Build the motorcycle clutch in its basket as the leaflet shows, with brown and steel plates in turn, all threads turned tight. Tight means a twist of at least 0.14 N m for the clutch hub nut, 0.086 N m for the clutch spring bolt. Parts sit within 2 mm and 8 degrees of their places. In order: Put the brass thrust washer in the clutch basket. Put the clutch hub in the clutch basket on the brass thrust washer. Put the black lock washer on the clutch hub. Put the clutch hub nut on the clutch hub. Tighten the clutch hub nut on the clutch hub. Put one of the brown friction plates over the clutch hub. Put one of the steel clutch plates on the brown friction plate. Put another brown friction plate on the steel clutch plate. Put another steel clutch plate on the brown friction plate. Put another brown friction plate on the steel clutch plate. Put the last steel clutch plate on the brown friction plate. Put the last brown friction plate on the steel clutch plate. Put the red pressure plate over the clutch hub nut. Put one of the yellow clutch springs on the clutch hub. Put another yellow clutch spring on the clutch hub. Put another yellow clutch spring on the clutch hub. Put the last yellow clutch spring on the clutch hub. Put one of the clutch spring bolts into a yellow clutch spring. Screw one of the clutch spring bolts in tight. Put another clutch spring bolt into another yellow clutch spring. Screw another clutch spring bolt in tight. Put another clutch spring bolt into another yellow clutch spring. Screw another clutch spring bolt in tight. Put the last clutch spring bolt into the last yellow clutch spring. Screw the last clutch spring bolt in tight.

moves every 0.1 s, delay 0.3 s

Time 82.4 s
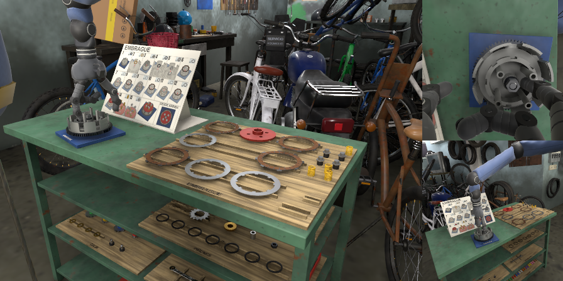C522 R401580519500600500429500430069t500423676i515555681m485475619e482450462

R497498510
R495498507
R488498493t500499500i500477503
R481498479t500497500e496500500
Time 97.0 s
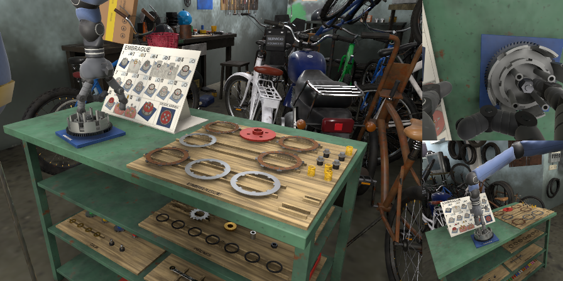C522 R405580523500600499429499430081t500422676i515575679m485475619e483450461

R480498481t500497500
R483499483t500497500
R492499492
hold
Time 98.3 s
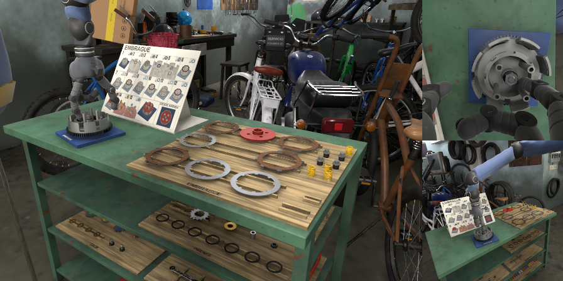C522 R398578520500600500429500430070t500421676i515553682m485475619e480450462

R499488500t500501500e499493501
Re497496502
hold
R499499499t500501500
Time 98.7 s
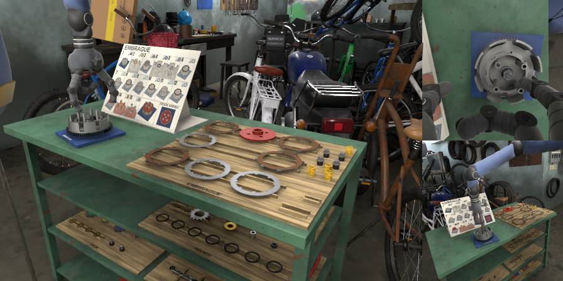C522 R399572520500600500429500430069t500422676i515553682m485475619e481446462

hold
Ri500480499
Rt500518504i500481498
Ri500484498
Rt500515503i500492497
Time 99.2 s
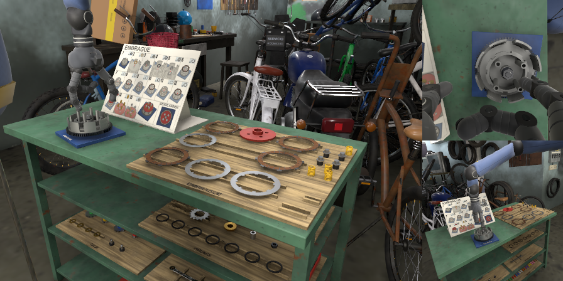C522 R399571520500600500429500430068t500423676i515553682m485475619e481445462

Rt500507501
Rt500504500
Rt500503500
Rt500503500
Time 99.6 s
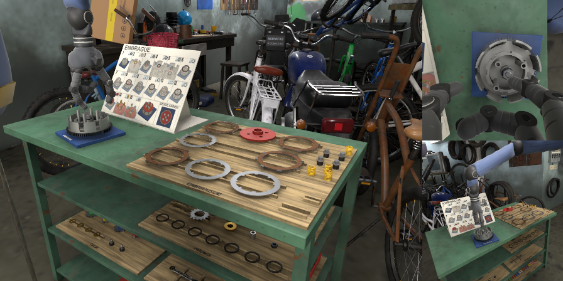C522 R399571520500600500429500430042t500440680i515533680m485475619e481445462

Rt500503499
hold
Rt500502499
Rt500503499
Rt500504499
Rt500504499
Rt500504499
R498499497499491499500t500504499
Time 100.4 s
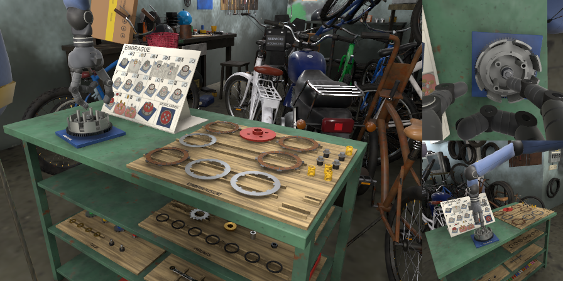C522 R399571520500600500429500430033t500447679i515531678m485475619e481445462

R497499494498476499500t500504499
R495499491497465498500t500504499
R495499490497461498500t500504499
R494499490496460499500t500504499
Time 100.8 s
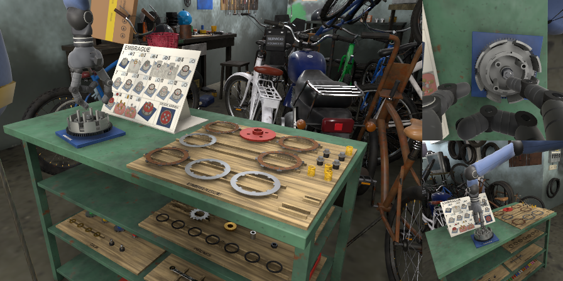C522 R399571520500600499432500427028t500453678i515531678m485475619e480444462

R495499491495461499500t500504498e479485503
R495499490495461499500t500503498e479482502
R495499490495461500500t500503498
R495499490495461501500t500504498
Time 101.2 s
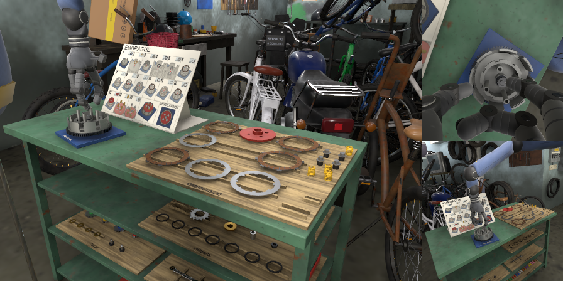C522 R397571516503600496479496402023t500457676i515531678m485475619e475439463

R495498491494461501500t500504498
R496499492495470501500t500504498
R497499495497485500500t500504498
Rt500504498
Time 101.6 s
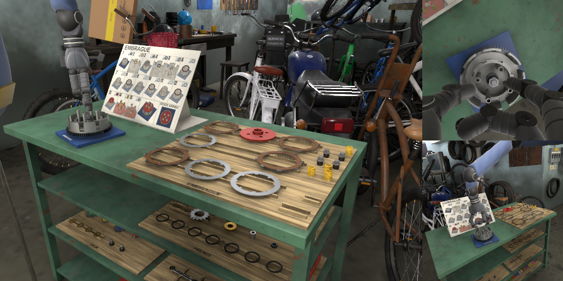C522 R395572512507599491535489407018t500462674i515531678m485475619e467431463

R499499500500500500500t500504497
Rt500504497
R500503499
R502510498
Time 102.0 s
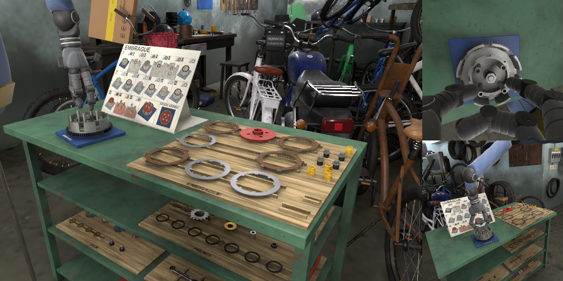C522 R394571510509599489559486421013t500467671i515531678m485475619e462428464

R502516497
R501518498
R499516499t500500501
R499512500
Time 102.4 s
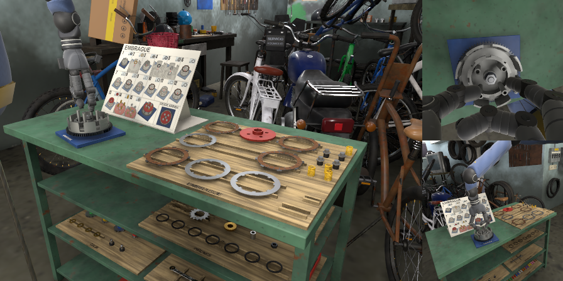C522 R395574510509599488559486421009t500471668i515531678m485475619e463430464

R499507499
hold
hold
Ri500503501
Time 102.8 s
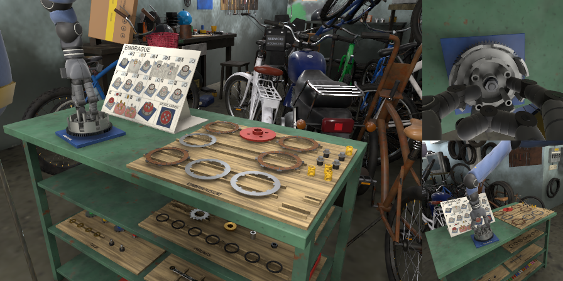C522 R395581510509599488559486421009t500471669i515531678m485475619e462435464

Ri500504502
Rt500515501i500502501
Ri500489500
Rt500516500i500481494
Rt500519496
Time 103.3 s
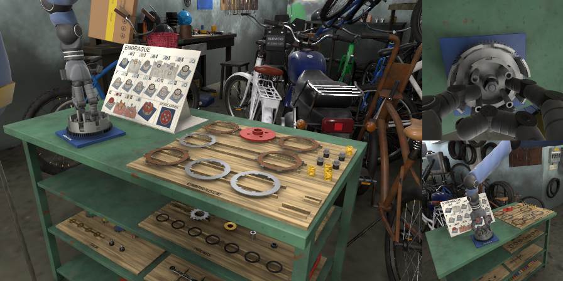C522 R395581510509599489559486421009t500471669i515529678m485475619e462436464

Rt500521492
hold
Ri499490495
Ri499489495
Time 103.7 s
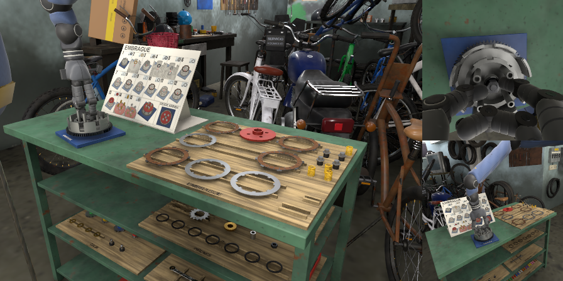C522 R395581510508599489559486421000t500482672i515518676m485475619e462435464

hold
Ri499489496
Ri499489496
Ri499489496
Ri499489496
R504501494i499489496
R507502491i499489496
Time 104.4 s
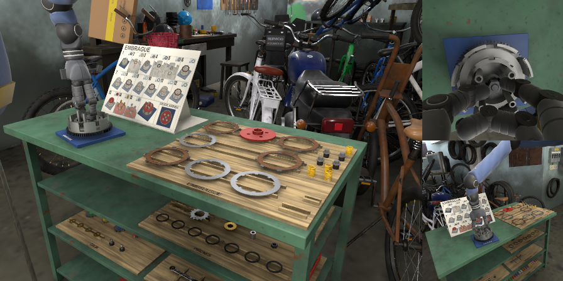C522 R395581511508599490559487421000t500484673i515520676m485475619e462435464

R509503491i500491496
R510504493
R509504494499502499500
R509504495498504499500i500493497
R509504495498506498500
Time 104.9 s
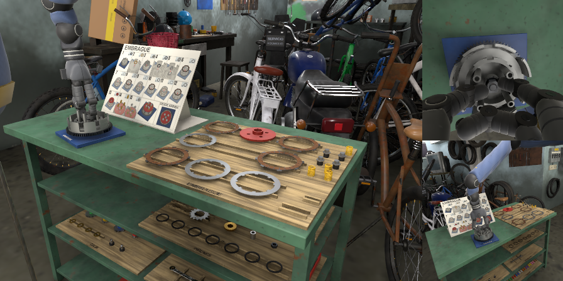C522 R395581510507599490560488421000t500482673i515517675m485475619e464435464

R509504495498508498500
R509504495499510498500e502507500
R509504494499511498500e502508501
R509504494498512498500e502509501
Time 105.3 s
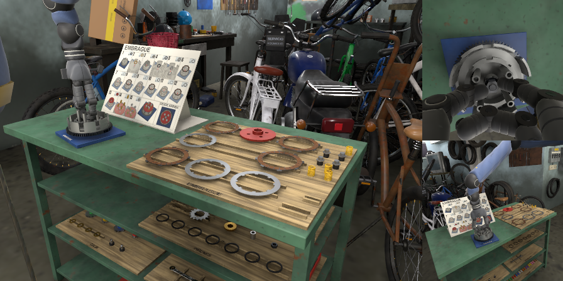C522 R395581510506599490557488419000t500482673i515516675m485475619e465436464

R509504494498512498500e504510501
R509504495498510498500
hold
R508504496
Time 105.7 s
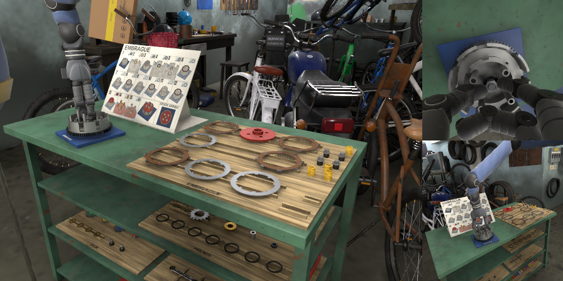C522 R395581510505599489546488412000t500481674i515516674m485475619e466436464

R504503497499501498500
R503502498499500498500
hold
hold
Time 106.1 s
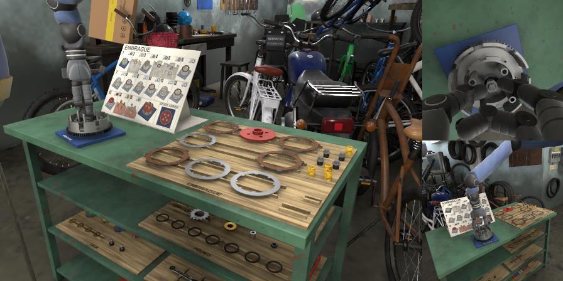C522 R395581510504599488540488409000t500481674i515516674m485475619e467438464

Rt500499499i500505498
Rt500489499i500510499
Rt500489499i500513501
Rt500489499i500515503
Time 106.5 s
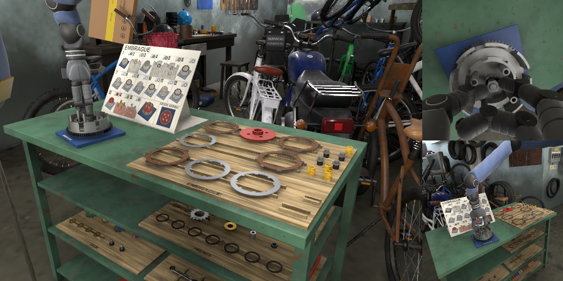C522 R395581510505599488541487410000t500483673i515518675m485475619e466438464

Rt500489498i500507503
Rt500489498i500504503
Rt500489498
Rt500491497i500504503
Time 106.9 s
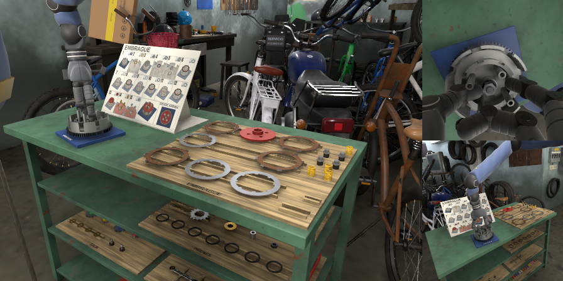C522 R396582510505599487540486409008t500472672i515529674m485475619e466438464

Rt500495498i500506504
Ri500508504
Rt500497499i500510503
hold
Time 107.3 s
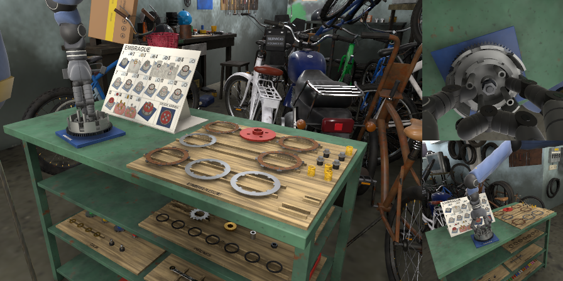C522 R396581510506599487540486409016t500463668i515529676m485475619e466438464

R499502499500499500500
R498503498500492500500
R498503498500485500500
R499503498500488500500t500498500i500500498
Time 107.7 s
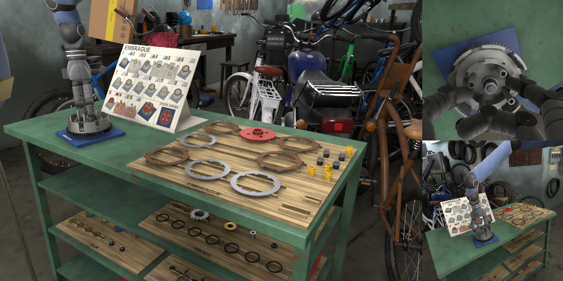C522 R396581510506599487540486409020t500460666i515530678m485475619e465438464

Ri500500497
R500503499
Ri500500499
Rt500491506i500492502
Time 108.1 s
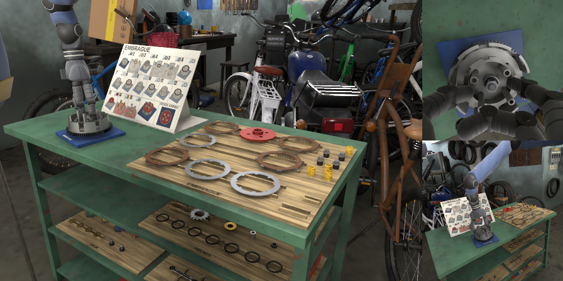C522 R395581510508599488552485416021t500460665i515531678m485475619e462436465

Ri500484496
Rt500508503i500482494
Rt500516502i500482493
Ri500484494
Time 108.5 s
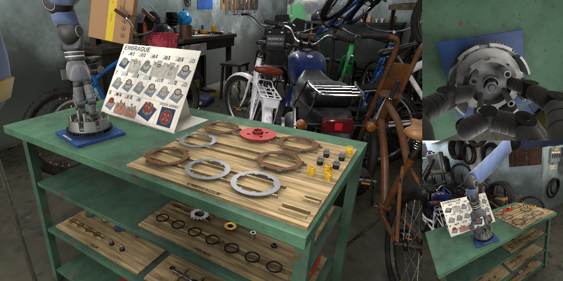C522 R395581510507599488553486416020t500460665i515530676m485475619e463436464

Rt500510501i500483492
Rt500504500i500483491
Rt500503500
Rt500506499
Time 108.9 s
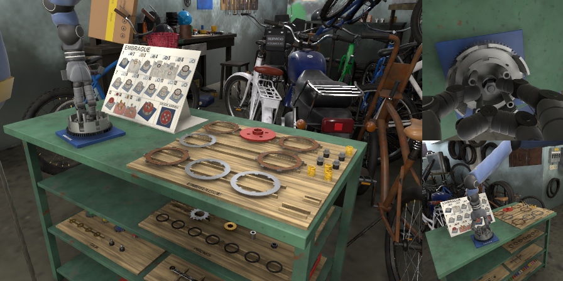C522 R396582509507599488552486416000t500473668i515513671m485475619e463437464

Rt500509499
Rt500510499
Rt500511499
Rt500512499
R498500499i500482490
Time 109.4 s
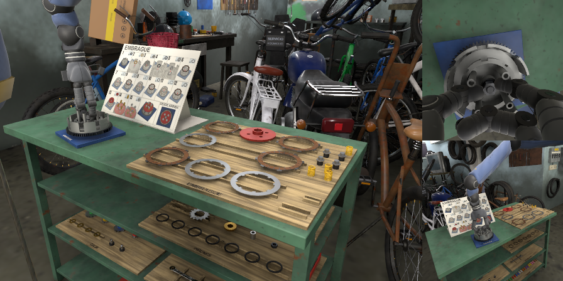C522 R396582509508599488552485416000t500476669i515512671m485475619e463437464

R501501496
R503502493500499500500
R505503494
R505503496i500483490
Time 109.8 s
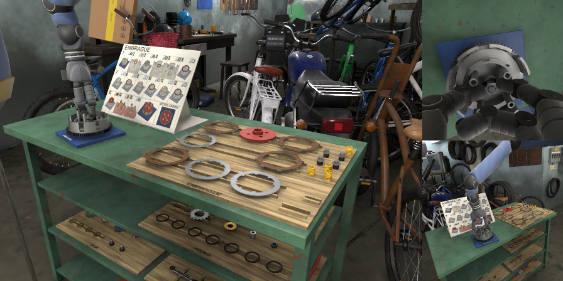C522 R396582510508599488552486416000t500479671i515514672m485475619e463437464

R505503497499502499500t500513496i500486492
R506504498499505499500
R506504498499506499500i500487493
R506503497499505499500t500512496i500485491
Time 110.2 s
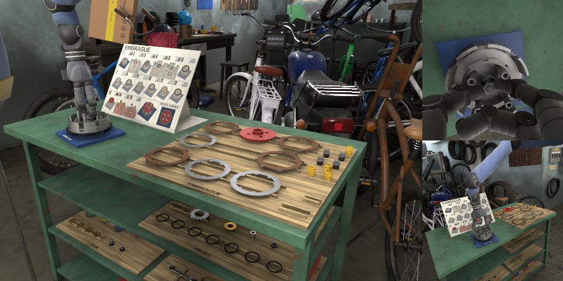C522 R396582509507599489554487416000t500477672i515511670m485475619e465436464

R506503497499506498500
R505504497499508498500
R505503497499508499500
R505503497498508499500
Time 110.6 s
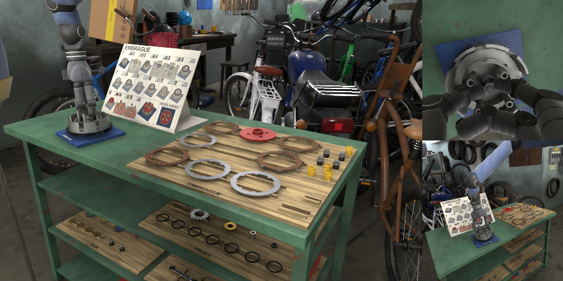C522 R396582509505599489549488414000t500476672i515510670m485475619e467437464

hold
R505503498499503498500t500514496
R501502499499501498500
R498501500499500499500
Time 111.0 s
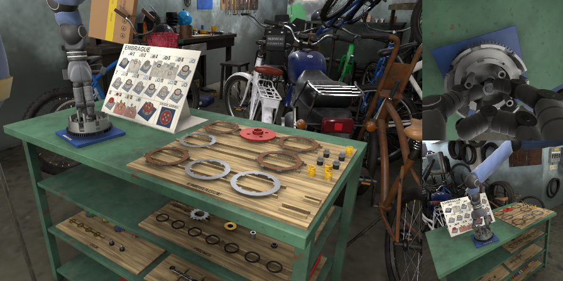C522 R396582509504599488541487409000t500475672i515509669m485475619e468439464

R498501500i500485492
hold
R499501499500500499500t500512496i500483491
hold
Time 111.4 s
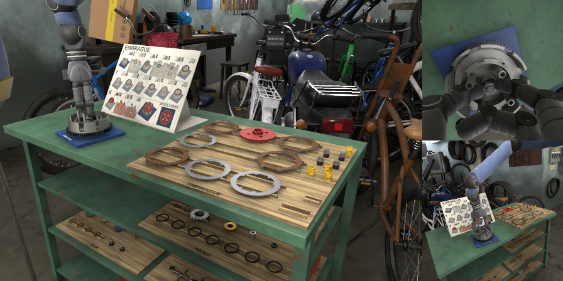C522 R396582510505599488540487409000t500477672i515511669m485475619e467439464

hold
Rt500491500i500507501
Rt500485501i500513502
Rt500489498i500518506
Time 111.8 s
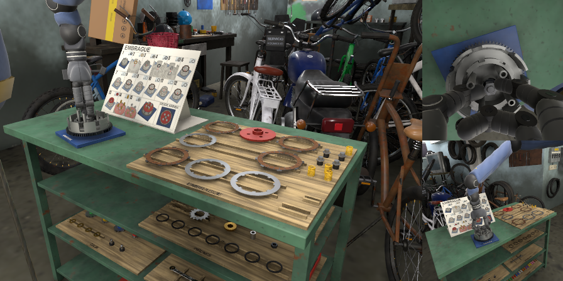C522 R396582510505599488540487409000t500477672i515511670m485475619e466439464

Rt500489498i500518505
Rt500489498i500513504
Rt500490498i500507502
Rt500493497i500508502
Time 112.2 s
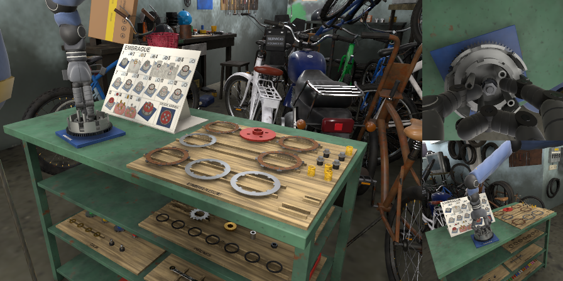C522 R396582509505599488540487409005t500471671i515522672m485475619e466439464

Rt500498498i500509502
Rt500504500i500510503
Rt500506501i500510503
Ri500510503
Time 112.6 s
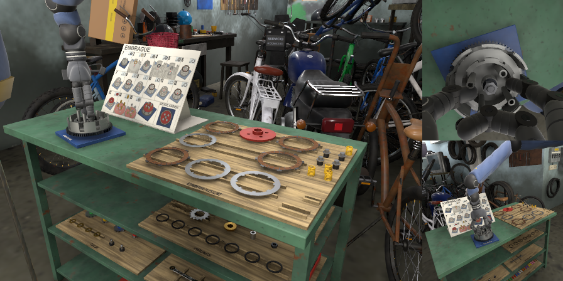C522 R396582510505599488540487409015t500465666i515530675m485475619e466439464

hold
R500501498500500500500i500509503
R500501497500496500500
R499500497500492500500
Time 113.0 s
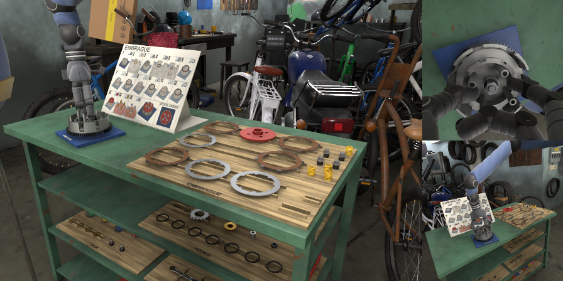C522 R395582510506599488540486409011t500469666i515531675m485475619e465439464

R500500497500493500500i500508502
hold
R501501499i500507501
hold
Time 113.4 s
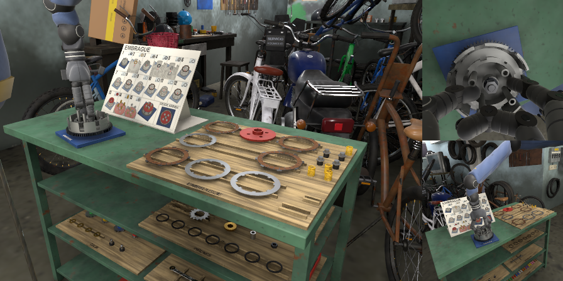C522 R395582510507599488545486412011t500470666i515531676m485475619e464438464

Rt500509499i500504503
Rt500512504i500498503
Rt500511504i500491502
Rt500512503i500481494
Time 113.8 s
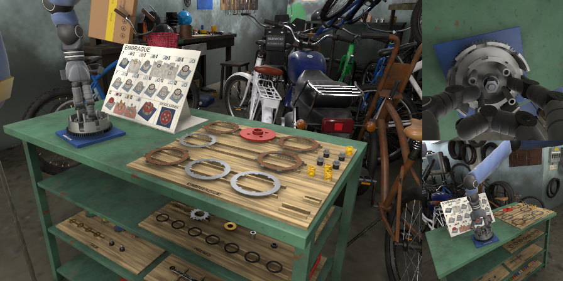C522 R395582509507599487547486413011t500470666i515532676m485475619e463438464

Rt500515499
R501500498t500517497
Ri500492497
Ri500489495
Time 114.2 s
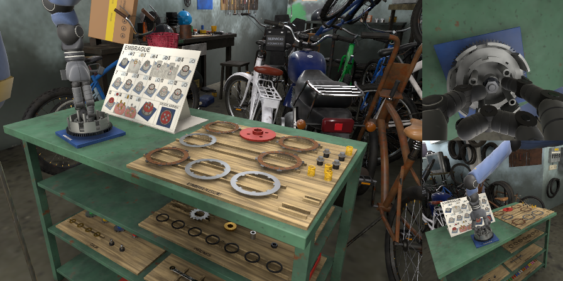C522 R395582510507599488547486413000t500481671i515518674m485475619e463438464

Ri499486494
Ri499485494
Ri499485494
Ri499485493
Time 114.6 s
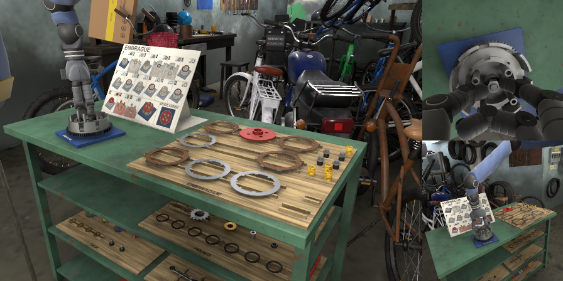C522 R395581510506599489548487413000t500483673i515518674m485475619e464437464

Ri499485493
Ri499485493
R505503494i499485493
R508503492i499486493
R510504493i500485493
R510504495i500486493
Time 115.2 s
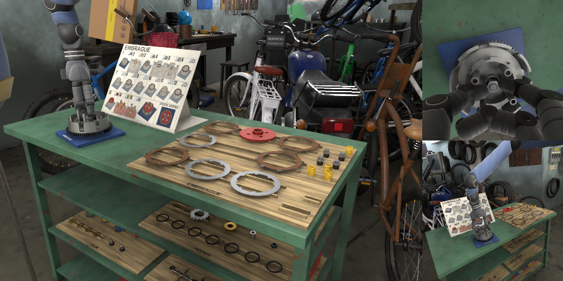C522 R395581510506599489548487413000t500483673i515518674m485475619e465437464

R510505496498503498500i500486494
R510505497498505498500i500486493
Ri500486493
R510505497499504498500i500485492
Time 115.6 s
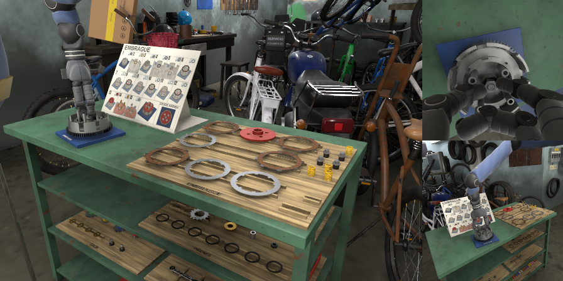C522 R395581510505599489549488413000t500479674i515514672m485475619e467437464

R510505497499504498500
R510505497498505498500i500485492
R510505497498506497500
R510505497499506497500
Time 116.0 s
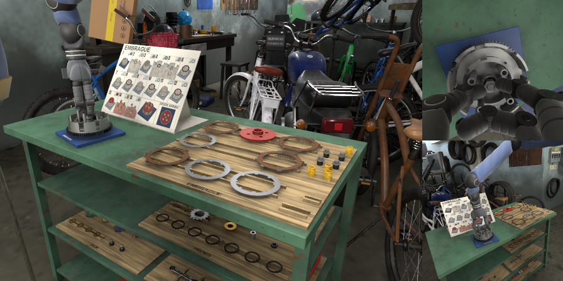C522 R395581510504599489545488412000t500479675i515513671m485475619e468438464

R510505497499505497500
R509505497
R506504499498501498500
R502504500
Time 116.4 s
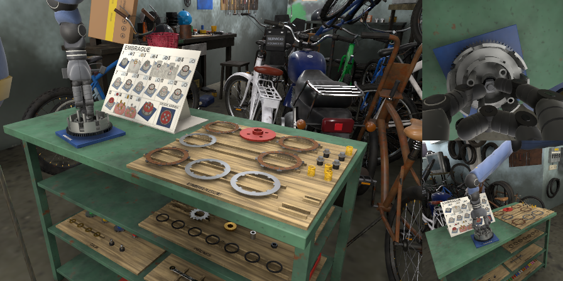C522 R395581510504599489541488409000t500478675i515512671m485475619e469438464

R502503500499501498500
Ri500484493
R503503499499501498500
hold
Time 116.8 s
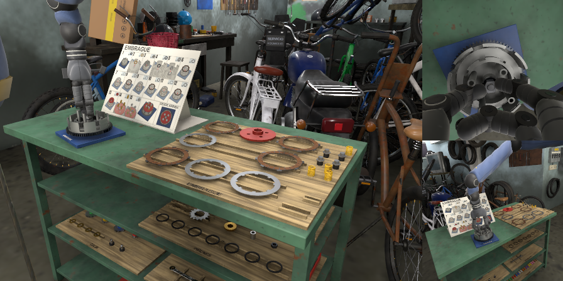C522 R395581510504599488540487409000t500480675i515513671m485475619e468439464

Rt500496499i500502497
Rt500489499i500508498
Rt500489499i500508498
Ri500508498
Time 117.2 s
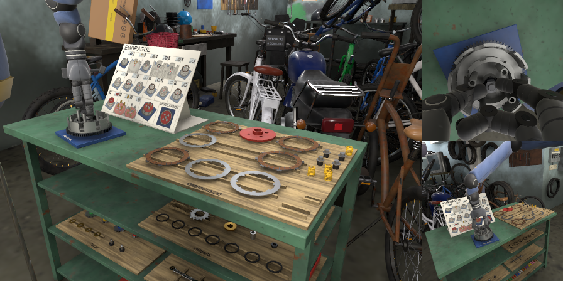C522 R395581510505599488540487409000t500480675i515513671m485475619e467439464

Rt500493500i500511500
Rt500493500i500512502
Rt500493499i500509502
Rt500492499i500504501
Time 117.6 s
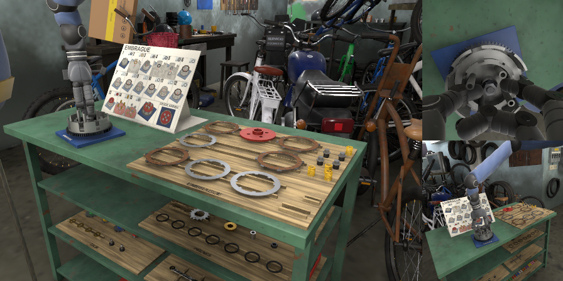C522 R396582510505599487540486409003t500473672i515521668m485475619e466439464

hold
Rt500492500
Rt500492500
Rt500492500
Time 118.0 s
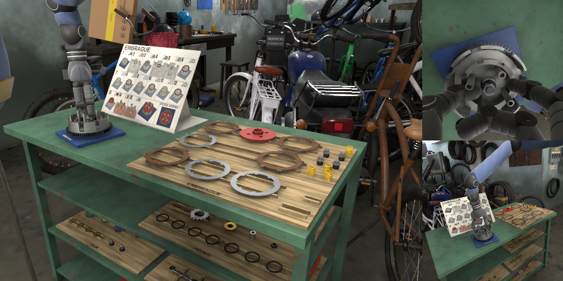C522 R396582510506599487539486409011t500470670i515532670m485475619e466439464

Rt500493500
R498500500500499500500t500493499
R497500501500496500500t500492499
R496499501500493500500t500492499
R496499501
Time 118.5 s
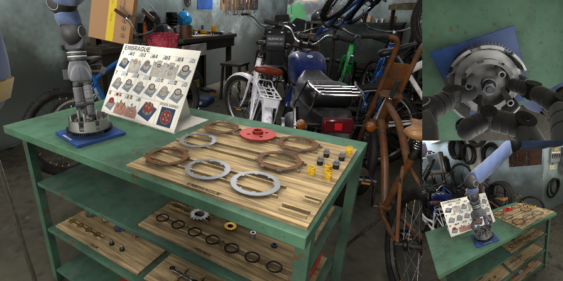C522 R396582510506599487539486409015t500466667i515532670m485475619e466439464

R497499500500498499500t500493499
Rt500494499
Rt500493499
Rt500492506i500492503
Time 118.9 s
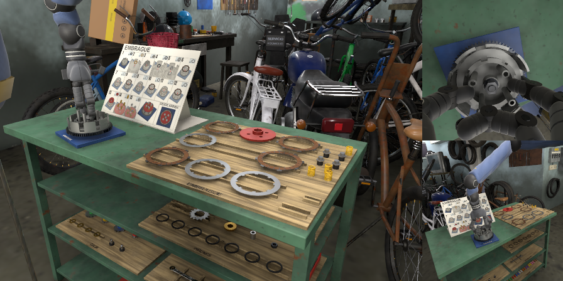C522 R395581510506599488545486412019t500461665i515532670m485475619e465438464

Rt500490508i500491502
Rt500510504i500488500
Rt500516502i500486497
R499504499i500486496
